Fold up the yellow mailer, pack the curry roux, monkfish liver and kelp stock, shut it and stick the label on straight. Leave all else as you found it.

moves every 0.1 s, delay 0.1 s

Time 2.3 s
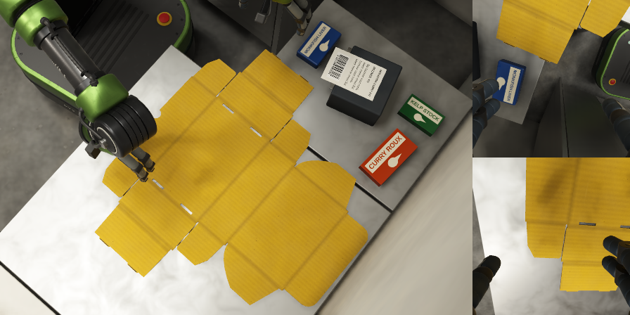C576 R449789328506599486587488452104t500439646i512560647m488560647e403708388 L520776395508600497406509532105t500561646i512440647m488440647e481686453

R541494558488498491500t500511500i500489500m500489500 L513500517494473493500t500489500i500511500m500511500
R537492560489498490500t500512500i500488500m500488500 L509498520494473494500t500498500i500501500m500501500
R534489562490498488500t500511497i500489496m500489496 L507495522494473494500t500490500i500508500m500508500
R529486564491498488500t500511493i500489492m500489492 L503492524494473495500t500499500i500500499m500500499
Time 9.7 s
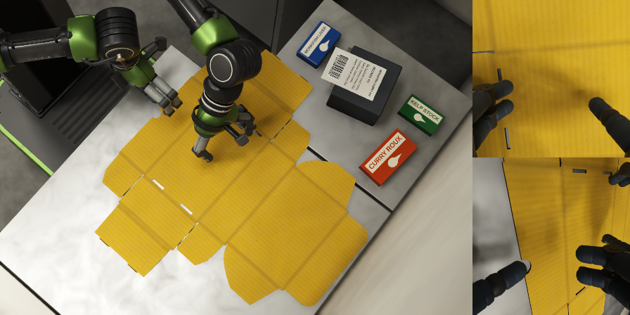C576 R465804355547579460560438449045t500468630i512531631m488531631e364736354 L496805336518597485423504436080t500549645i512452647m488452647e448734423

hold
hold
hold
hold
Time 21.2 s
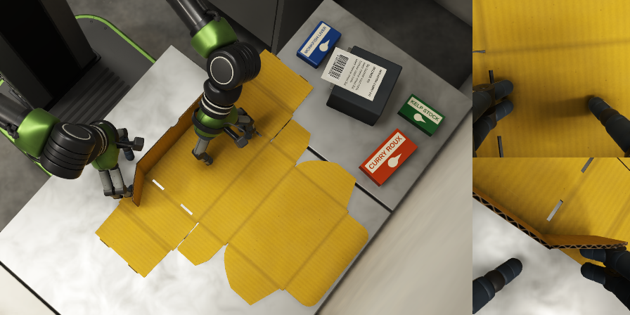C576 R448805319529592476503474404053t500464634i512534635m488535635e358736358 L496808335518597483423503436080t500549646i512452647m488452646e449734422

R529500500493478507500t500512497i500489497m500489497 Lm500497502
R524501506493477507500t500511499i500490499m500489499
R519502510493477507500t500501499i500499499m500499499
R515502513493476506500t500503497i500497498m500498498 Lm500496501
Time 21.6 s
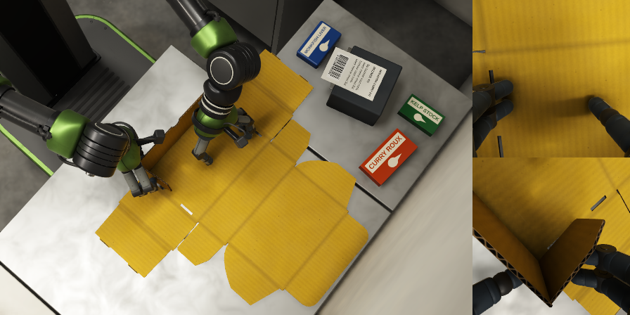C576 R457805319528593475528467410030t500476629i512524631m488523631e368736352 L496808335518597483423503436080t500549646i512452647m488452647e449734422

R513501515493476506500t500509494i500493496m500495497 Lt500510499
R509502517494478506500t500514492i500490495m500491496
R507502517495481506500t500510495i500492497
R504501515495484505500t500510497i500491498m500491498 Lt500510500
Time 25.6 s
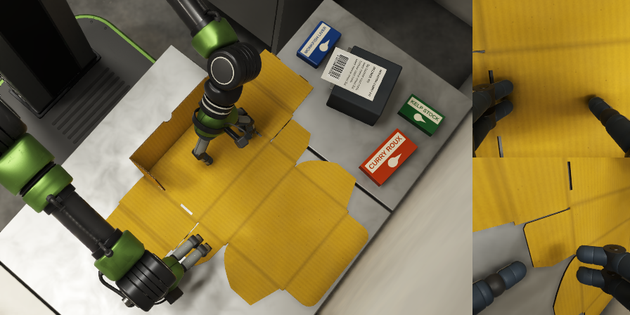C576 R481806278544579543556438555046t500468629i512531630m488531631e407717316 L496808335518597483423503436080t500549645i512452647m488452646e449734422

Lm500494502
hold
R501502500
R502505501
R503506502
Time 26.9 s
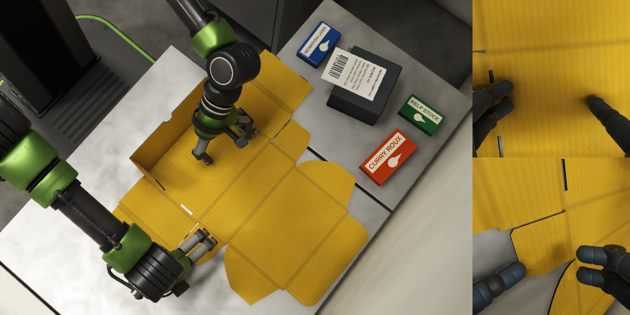C576 R483808281544579543556439556047t500467629i512531630m488531631e410716316 L496808335518597483423503436080t500549645i512452647m488452647e449734422

Lm500494501
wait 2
R503498503t500501501
R503493504t500501502
R504488504
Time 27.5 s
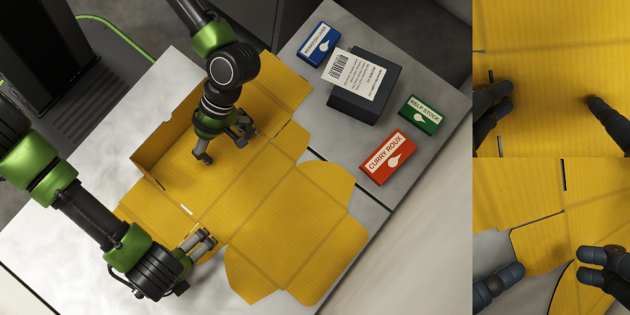C576 R484807281544579543556439556048t500465630i512531630m488531631e409717317 L496808335518597483423503436079t500549646i512452647m488452647e448734422

R504486505t500504500
R505483506t500506499
R507482508t500507499 Lt500513499m500494500
R509482511t500508498
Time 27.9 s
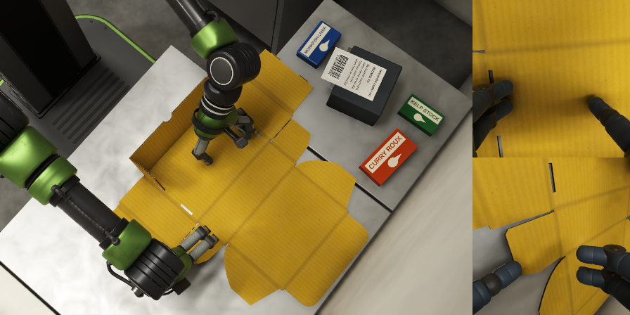C576 R484803281544579543556439556051t500463631i512531630m488531631e407719319 L496808335518597483423503436079t500548646i512452647m488452647e448734422

R512483513t500509498
R514485516t500509498 Lm500495501
R516487518t500508499 Lt500514499
R517490519
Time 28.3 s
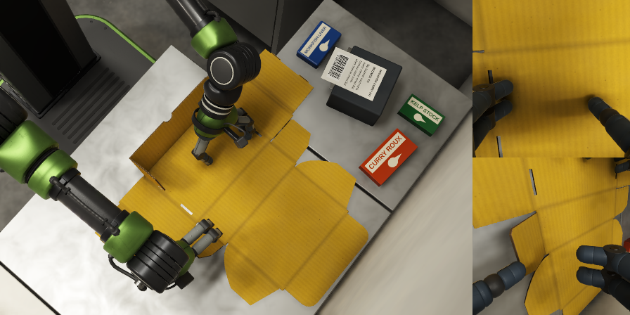C576 R487795285543580542556439556043t500471628i512531630m488531631e407720322 L496808335518597483423503436080t500548645i512452647m488451646e449734422

R516493518t500500502
R512496513t500497503
Rt500494503
Rt500493503 Lt500512500
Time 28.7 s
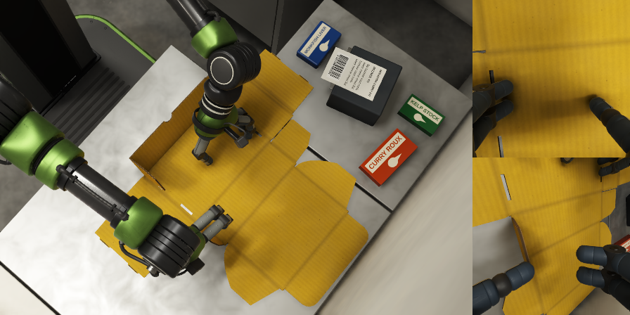C576 R491792290544579543556439556038t500476627i512531630m488531631e408721324 L497808336518597483423503436080t500550645i512452647m488453646e449734422

Rt500492503
Rt500491503
Rt500490503
R500504499t500490504 Lm500493502
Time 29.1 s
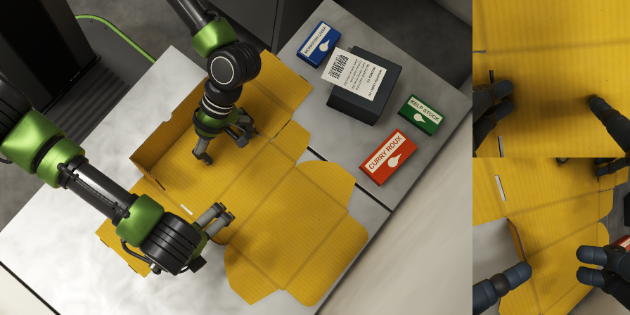C576 R491792290544579543556439556041t500473628i512531630m488531631e408721324 L496808336518597483423503436080t500550645i512452647m488453646e449734422

R493505492t500490504 Lt500512500
R485506482t500490504
R480514477 Lt500511500
R479523477 Lt500508500m500495501
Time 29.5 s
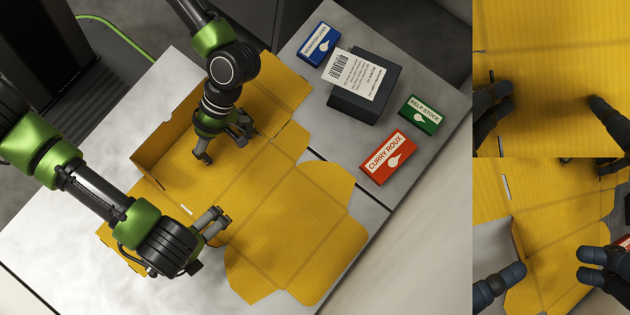C576 R488792287544579543556439556049t500464631i512531630m488531631e406721322 L496808335518597483423503436081t500550646i512452647m488452647e449734422

R485531482t500501500 Lt500499500i500503500m500501500
R492534490t500505498 Lt500493500i500506500m500505500
R504526503t500506498 Lt500492500m500507500
R513513514 Lt500494500i500503500m500506501
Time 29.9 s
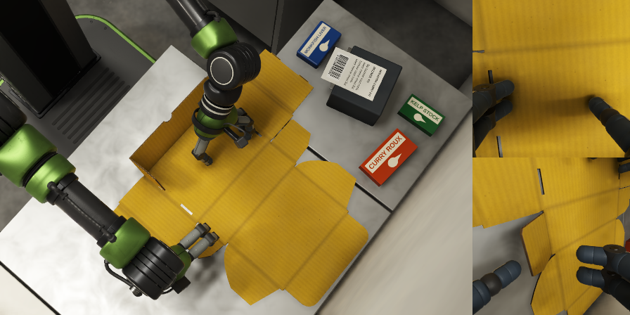C576 R484802282544578544556438555049t500465631i512531630m488531631e407719319 L496808335518597483423503436078t500548645i512456647m488450646e449734422

R521497522 L498518505t500496500i500499500m500506501
R524488526 Lt500498501i500497500m500505501
R526485529498500502500 Lt500499501
R527487530497500503500 Li500497500m500504501
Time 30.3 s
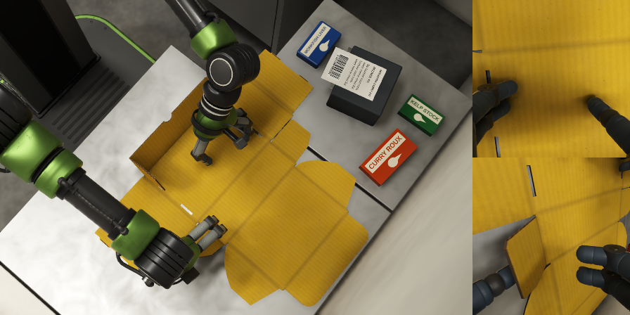C576 R490801288544579543556438555047t500467630i512531630m488531631e410719322 L496808335518597483423503436078t500548644i512456647m488449645e448734422

R528496531496500505500 L498518505t500500501
R527507530494500506500t500501499
R525518527493500508500 Lm500503502
R521525523492500509500t500502499 Li500499500
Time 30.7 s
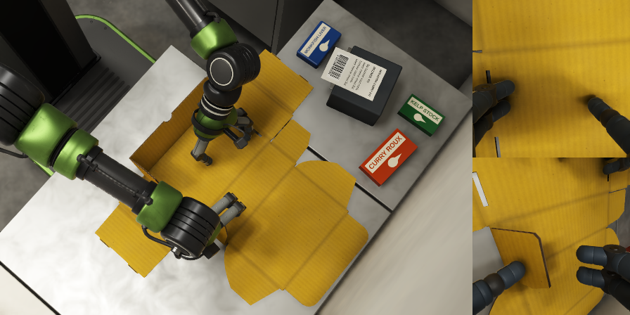C576 R497800297540582540559443558047t500467630i512531630m488531631e414717326 L496808335518597483423503436079t500548644i512454647m488450645e449734422

R515521516494500507500 Lt500500501
hold
hold
hold
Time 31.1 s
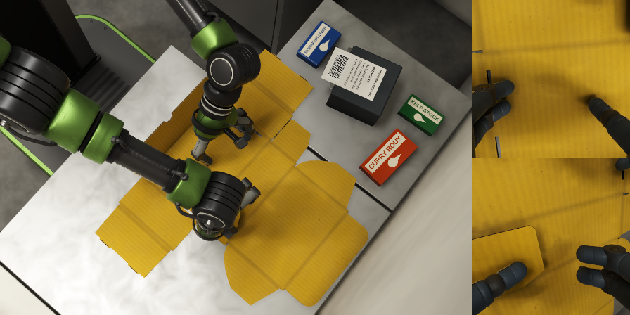C576 R503806303533588533563453562045t500469629i512531630m488531631e425709327 L496808335518597483423503436080t500548644i512453647m488450645e448734422

Rt500500501
hold
Rt500499501
hold
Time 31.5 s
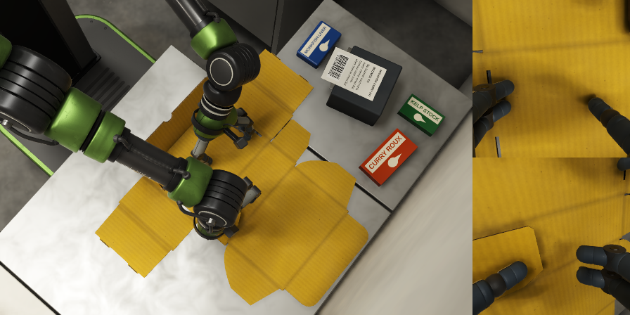C576 R503807304533588533563453562045t500469629i512531630m488531631e426709327 L496808335518597483423503436080t500548644i512453647m488450645e449734422

R500501500
hold
Rt500499500
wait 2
R496493495499498500500t500505500i500495500m500495500
R492485489498496501500t500508500i500491500m500491500
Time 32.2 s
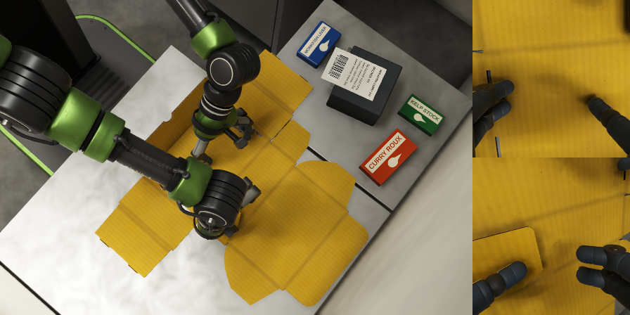C576 R502807304533588533563453562045t500468629i512531630m488531631e425710327 L496808335518597483423503436080t500548644i512453647m488450645e449734422

R487482483496496503500t500502500i500499500m500498500
R484484481493498505500t500506498i500496499m500495499
R482492479488500505500t500511495i500492497m500492497
R481499479483500504500t500514493i500489496m500489496
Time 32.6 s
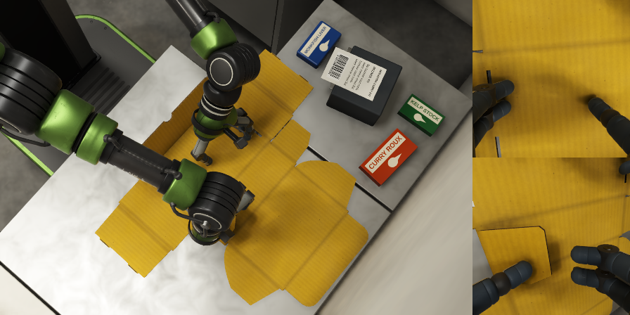C576 R498801298529591529562459567033t500475629i512526630m488525630e419715329 L496808335518597483423503436080t500548644i512453647m488450645e449734422

R480504479480500503500t500510495i500491497
R482506480480500502500t500506498i500494499m500494499
R488505485485500501500t500492506i500503503m500504503
R494503491i500505504
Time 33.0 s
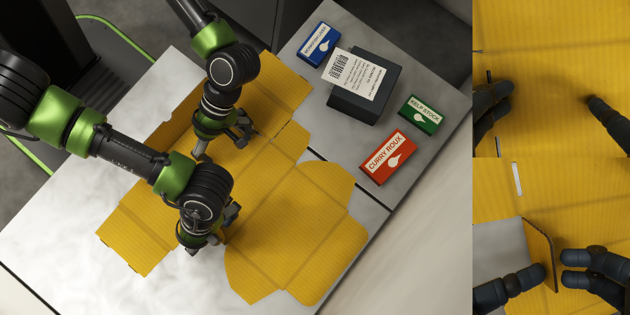C576 R492802291527596509563476574010t500488623i512515627m488515627e412721333 L496808335518597483423503436080t500548644i512453647m488450645e449734422

Rt500492505
Rt500502502i500497501m500497501
R500501500
Rt500505500i500495500
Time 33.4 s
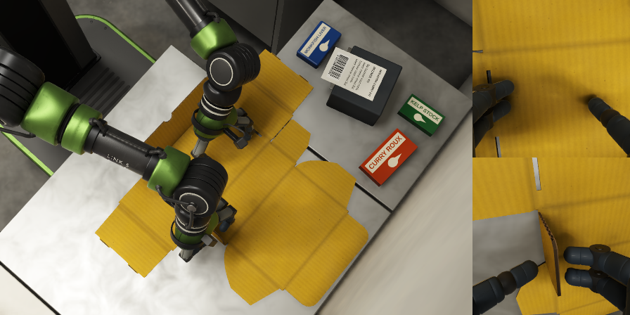C576 R491802289527596505563479575020t500481629i512518630m488518630e412721333 L496808335518597483423503436080t500548644i512453647m488450645e449734422

Rt500505500i500495500m500495500
Rt500505500i500495500m500495500
Rt500505500i500495500m500495500
Rt500505500i500495500m500495500
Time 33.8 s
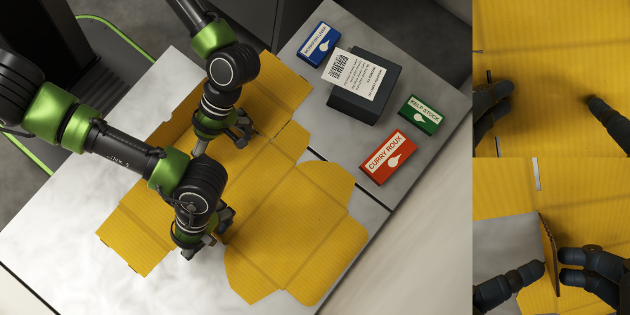C576 R491802289527596504563479575009t500487630i512512630m488512630e412721333 L496808335518597483423503436080t500548644i512453647m488450645e449734422

Rt500505500i500495500m500495500
Rt500505500i500495500m500495500
Rt500501500i500495500m500500501
Rt500504497i500498498m500497498
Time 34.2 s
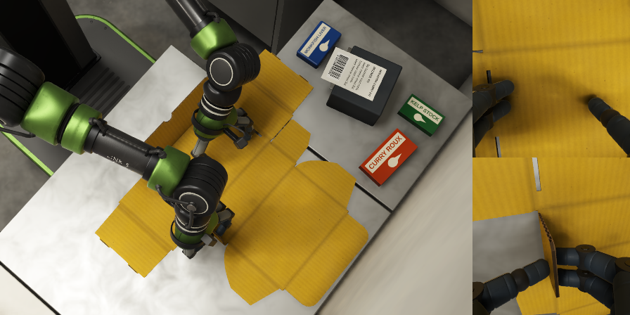C576 R491802289527596505563479575000t500491630i512508631m488508631e412721333 L496808335518597483423503436080t500548644i512453647m488450645e449734422

Rt500508494i500495496m500494496
Rt500512491i500492494m500491494
hold
Rm500491495
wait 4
R501499500
hold
hold
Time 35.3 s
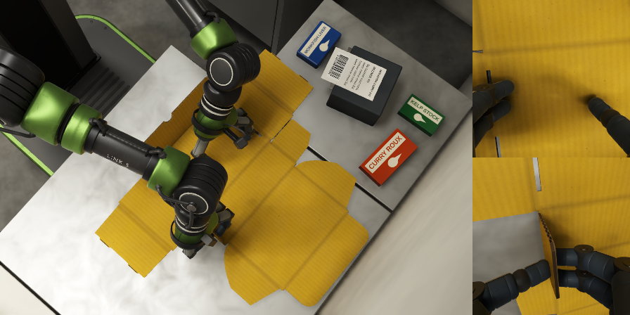C576 R491803289526596505563479575000t500493628i512507630m488507630e412721333 L496808335518597483423503436080t500548644i512453647m488450645e449734422

R496495504499501499500
R491491508
R486489512498501498500
R484490514
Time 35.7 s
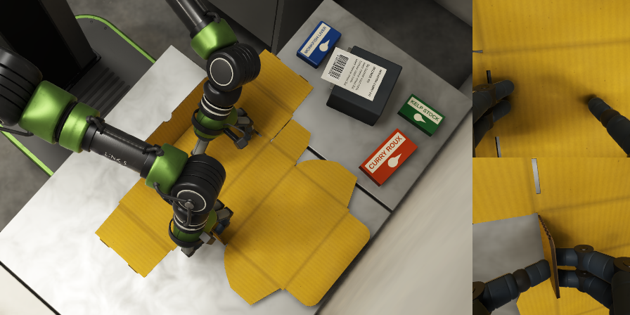C576 R489801291528596503563479575000t500492628i512507630m488507630e407724336 L496808335518597483423503436080t500548644i512453647m488450645e448734422

R482492516498500498500
R481495517
R480498518499501498500
R479501518499501499500
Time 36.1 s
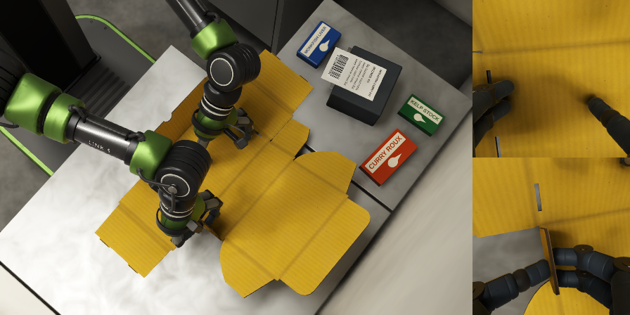C576 R484798295530595501563479575000t500492628i512507630m488507629e399729340 L496808335518597483423503436080t500548644i512453647m488450645e448734422

R480505518499501499500
R480509517499501499500
R481513516
R482516515500501499500
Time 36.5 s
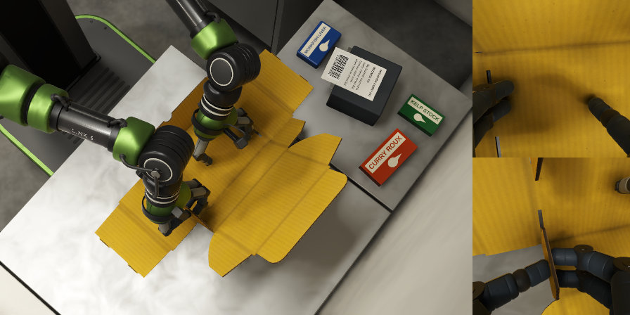C576 R479799300533595499563479575000t500493628i512507630m488508629e391732344 L496808335518597483423503436080t500548644i512453647m488450645e449734422

R484519514500500500500t500510495i500491494m500492497
R486521512
R490517508
R493513505
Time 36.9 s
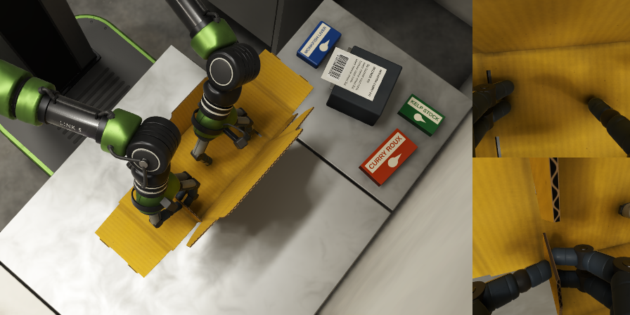C576 R474804304534594498563479575000t500494628i512507631m488508629e386734346 L496808335518597483423503436080t500548644i512453647m488450645e449734422

Rt500508496i500490492 L498519505
hold
hold
hold
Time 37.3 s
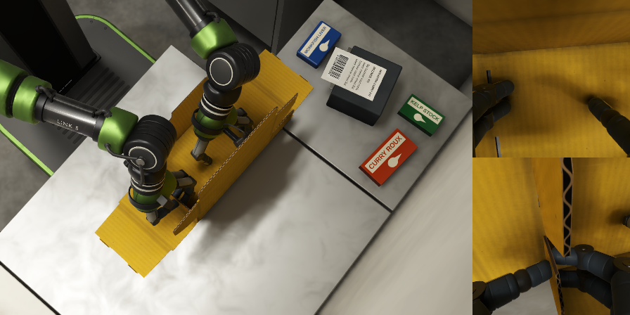C576 R473805305534594498563479575000t500494628i512507631m488508629e386734347 L496808335518597483423503436080t500548644i512453647m488450645e449734422

hold
R499506500i500489491
R499507500
hold
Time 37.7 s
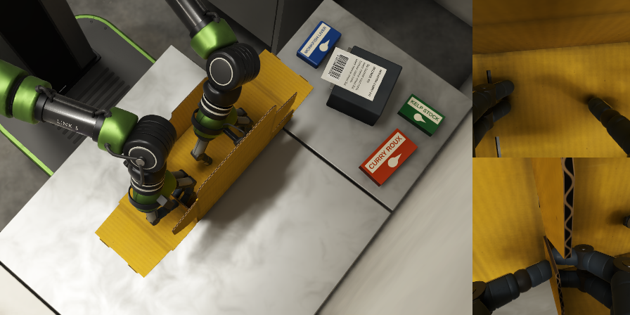C576 R473806305534594498563479575000t500494628i512507631m488508629e386734347 L496808335518597483423503436080t500548644i512453647m488450645e449734422

hold
hold
R500506500 L498513504
R500507500 L498507503t500495501i500506498m500508500
L498500504t500489501i500510498m500513500
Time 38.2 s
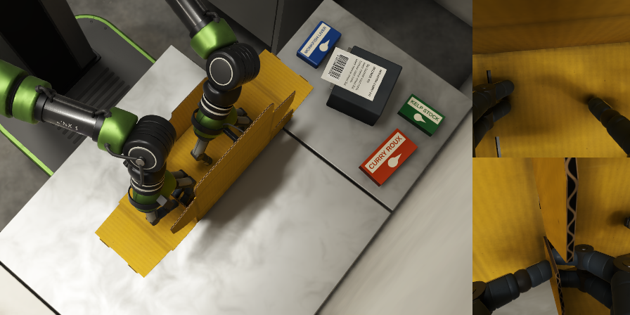C576 R473806305534594498563479575000t500494627i512507631m488508629e386734347 L496808335518597483423503436080t500548644i512453647m488450645e449734422

Rt500507497i500488490 L499491505t500481500i500515498m500518499
L501478512t500476498i500516497m500520498
L507467518499502499500t500482497m500513497
L519469531495513498500t500491497i500507497
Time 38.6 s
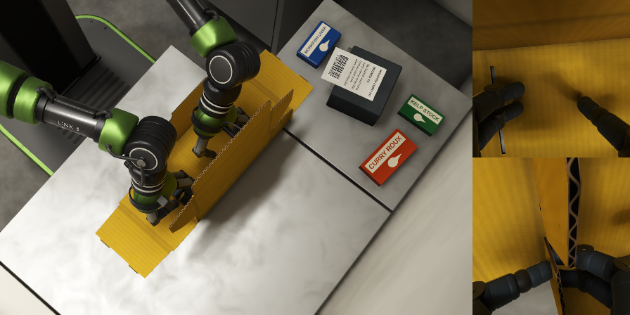C576 R473806305533594498563479575000t500494627i512507631m488508629e385734347 L496804337518597484423504436042t500529644i512470644m488469644e447735425

R499505501 L525478534492520497500t500514495i500492494m500492494
R499506501t500506498i500488490 L520490525493517498500t500507487i500498488m500498488
L510496512t500504488
Lt500502500i500497500m500497500
